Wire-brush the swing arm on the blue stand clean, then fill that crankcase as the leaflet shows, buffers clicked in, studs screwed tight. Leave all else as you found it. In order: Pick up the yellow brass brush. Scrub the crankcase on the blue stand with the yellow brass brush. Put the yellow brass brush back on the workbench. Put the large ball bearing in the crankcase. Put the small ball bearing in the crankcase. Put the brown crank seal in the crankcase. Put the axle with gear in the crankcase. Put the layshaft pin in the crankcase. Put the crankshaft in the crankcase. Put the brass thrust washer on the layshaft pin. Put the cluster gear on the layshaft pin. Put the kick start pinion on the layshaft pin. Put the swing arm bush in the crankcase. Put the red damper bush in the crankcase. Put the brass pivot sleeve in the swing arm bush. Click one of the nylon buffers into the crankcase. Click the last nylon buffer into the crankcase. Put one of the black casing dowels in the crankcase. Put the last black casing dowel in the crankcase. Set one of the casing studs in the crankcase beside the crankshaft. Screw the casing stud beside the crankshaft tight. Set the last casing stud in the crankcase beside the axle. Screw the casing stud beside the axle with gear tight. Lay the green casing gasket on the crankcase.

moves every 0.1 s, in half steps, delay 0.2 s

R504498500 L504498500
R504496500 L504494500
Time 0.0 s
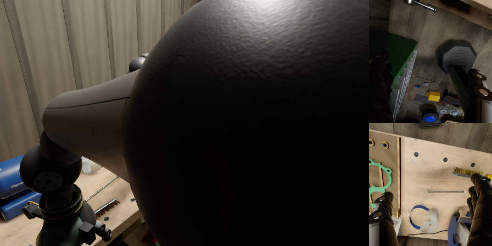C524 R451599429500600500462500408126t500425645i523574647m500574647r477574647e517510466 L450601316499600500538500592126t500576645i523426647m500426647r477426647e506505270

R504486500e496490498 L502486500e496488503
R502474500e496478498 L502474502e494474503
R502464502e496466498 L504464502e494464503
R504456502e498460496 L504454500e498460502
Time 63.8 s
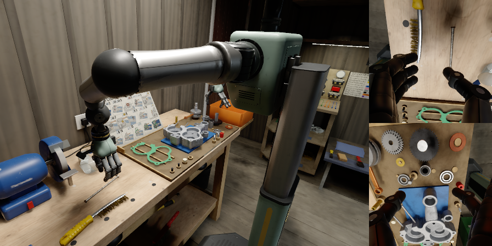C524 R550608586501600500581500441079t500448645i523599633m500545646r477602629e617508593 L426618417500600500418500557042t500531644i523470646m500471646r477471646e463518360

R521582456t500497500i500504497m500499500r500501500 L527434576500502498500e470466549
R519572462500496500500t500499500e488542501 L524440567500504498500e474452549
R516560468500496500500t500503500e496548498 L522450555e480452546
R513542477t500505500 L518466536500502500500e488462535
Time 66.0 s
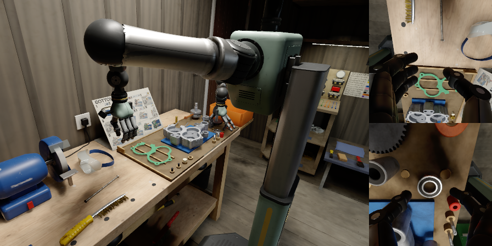C524 R556641571501600500585499447065t500458645i523603629m500541647r477601631e611525594 L436596444500600500420500560042t500531644i523470646m500471646r477471646e455504376

R502520498
R504512498
R502504498
hold
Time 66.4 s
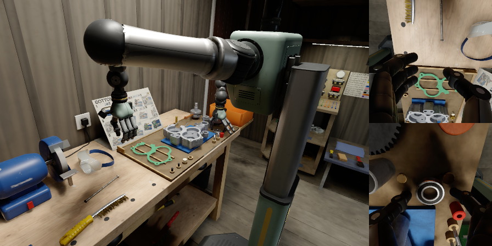C524 R556646572501600500585499447065t500458645i523603629m500541647r477601631e610527594 L436596444500600500420500560042t500531644i523470646m500471646r477471646e455504376

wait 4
R500498498
hold
hold
hold
Rt500503500m500497500r500502498
Rt500505500m500495500
hold
Rt500505500m500495500
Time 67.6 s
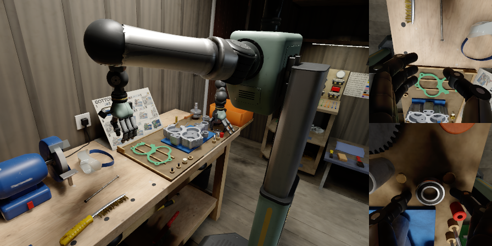C524 R556646571501600500585499447064t500459645i523603629m500540647r477601631e610527594 L436596444500600500420500560042t500531644i523470646m500471646r477471646e455504376

Rt500505500m500495500
Rt500505500m500495500
Rt500505500m500495500
Rt500505500m500495500
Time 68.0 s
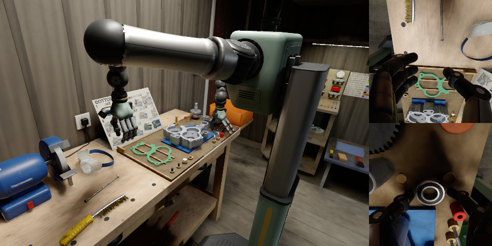C524 R556646571501600500585499447054t500463645i523603629m500535647r477600631e610527594 L436596444500600500420500560042t500531644i523470646m500471646r477471646e455504376

Rt500501500m500499500
Rt500504499i500498502m500494498r500501499
Rt500505499i500494505m500491498r500497502
Rr500495504
R502494498t500506499i500494505r500495504
R502484498i500494505r500497502
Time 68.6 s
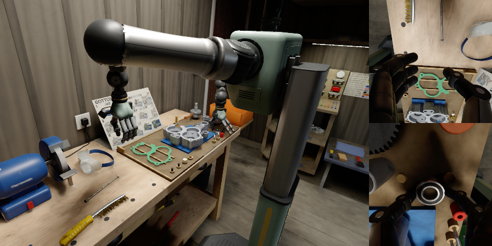C524 R556646571501600500585499447047t500466645i523601630m500531646r477599633e610527594 L436596444500600500420500560042t500531644i523470646m500471646r477471646e455504376

R500472498i500494505r500499501
R502462500i500493505
R500450498
R495434495i500498501r500501499
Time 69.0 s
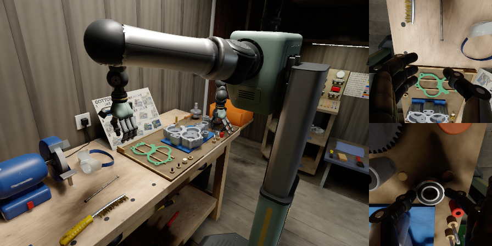C524 R556643571501600500585499447047t500466645i523594636m500531646r477590639e611526594 L436596444500600500420500560042t500531644i523470646m500471646r477471646e455504376

R481424492i500498501
R460426481i500497502
R445442475498488498500e441472507
R448466478500458498500e435478504
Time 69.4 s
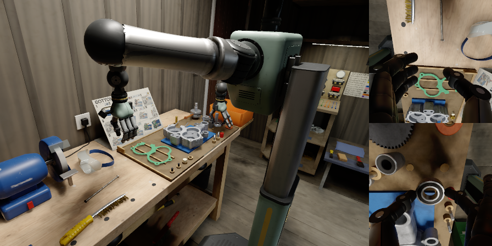C524 R554630570500600500585500447047t500466645i523589639m500531646r477590639e613521594 L436596444500600500420500560042t500531644i523470646m500471646r477471646e455504376

R452486480500434500500e434486500
R439494472500428500500
R423496467500430500500
R410496461500428502500
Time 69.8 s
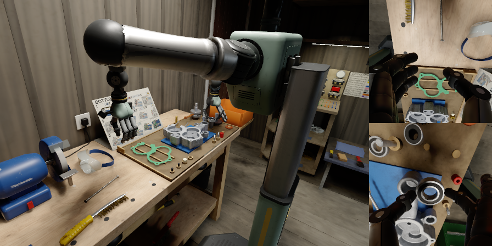C524 R543622566501600500596499472047t500466645i523586641m500531646r477588641e601516594 L435596444500600500420500560042t500531644i523470646m500471646r477471646e455504376

R406496458500428502500
R404494458500426502500
R408494461500430500500e398486461
R404494458500428502500
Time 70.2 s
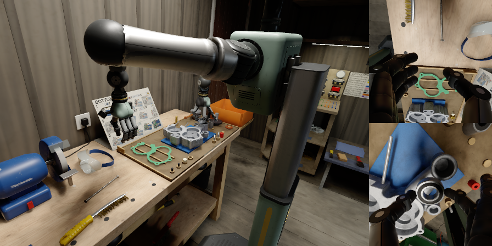C524 R521621556501600500595499532047t500466645i523586642m500531646r477588641e574515589 L436596444500600500420500560042t500531644i523470646m500471646r477471646e455504376

R406496460500430502500
R410496461500430502500
R425494469500434502500
R456496481500442502500
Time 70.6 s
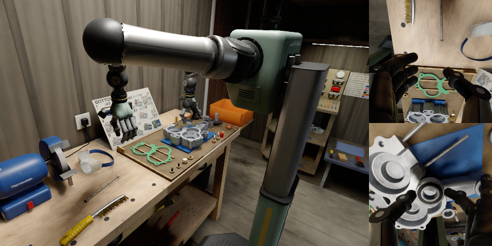C524 R502621548501600501569499572047t500466645i523586642m500531646r477588641e558513581 L436596443500600500420500560042t500531644i523470646m500471646r477471646e455504376

R477500491500456502500
R477508491500478502500
R471516488
R475530489
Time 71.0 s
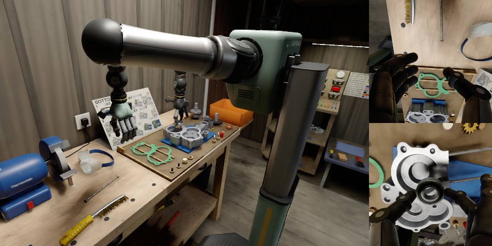C524 R490621543500600501533499594047t500466645i523586642m500531646r477588641e547511574 L435596443500600500420500560042t500531644i523470646m500471646r477471646e455504376

R485536492500500500500
R495534495
R502524500
R504512500
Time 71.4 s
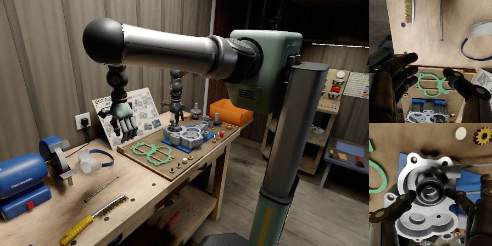C524 R484628541500600500530500596047t500466645i523586642m500531646r477588641e541517569 L435596443500600500420500560042t500531644i523470646m500471646r477471646e455504376

hold
hold
hold
hold
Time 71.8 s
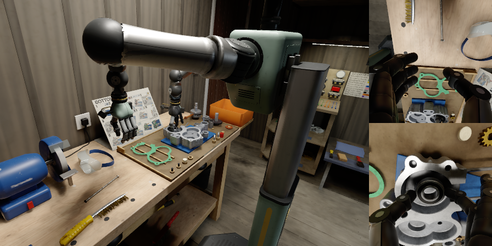C524 R484630541500600500530500595047t500466645i523586642m500531646r477588641e541518568 L436596443500600500420500560042t500531644i523470646m500471646r477471646e455504376

R504498500
hold
R506498503
hold
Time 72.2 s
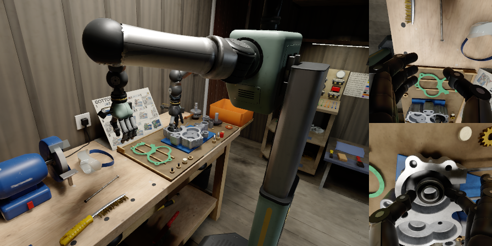C524 R484630541500600500530500595047t500466645i523586642m500531646r477588641e541518568 L435596443500600500420500560042t500531644i523470646m500471646r477471646e455504376

hold
hold
R502498498
R504500497496500502500
R507504495494500501500
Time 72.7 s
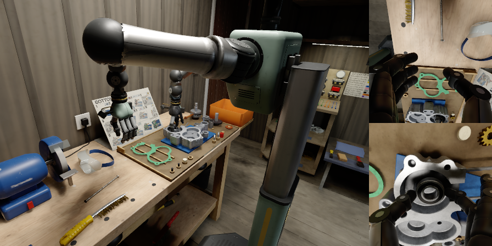C524 R485630541500600500530500595047t500466645i523586642m500531646r477588641e542518569 L436596443500600500420500560042t500531644i523470646m500471646r477471646e455504376

R507506495492500501500
R504504497492500503500
R504504498
R504504498498500502500
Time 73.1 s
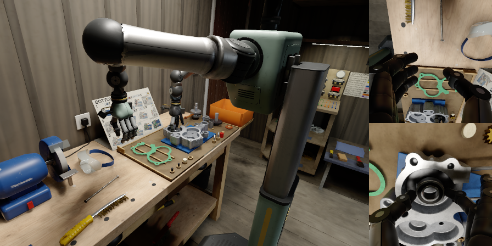C524 R485632540499600497530503595047t500466645i523586642m500531646r477588641e543519570 L436596443500600500420500560042t500531644i523470646m500471646r477471646e455504376

R504504498
R502502498
hold
hold
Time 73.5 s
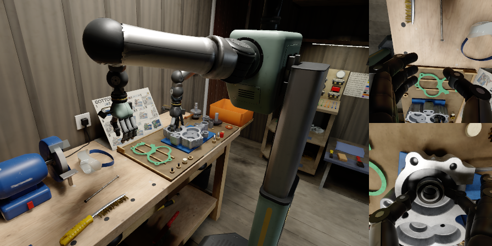C524 R485633539498600494530506595047t500466645i523586642m500531646r477588641e544521571 L436596443500600500420500560042t500531644i523470646m500471646r477471646e455504376

hold
R504496502
hold
hold
hold
